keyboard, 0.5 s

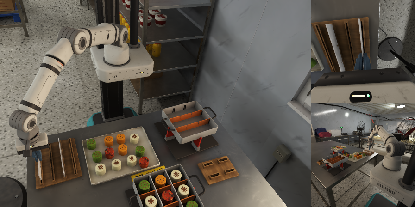R -420 872 588, 0 100 -1, -92 0 -38, 3. Base. Camera 933, 5 67 74, 100 -8 0

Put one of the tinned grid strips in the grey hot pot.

> d86 r80 w30 x3
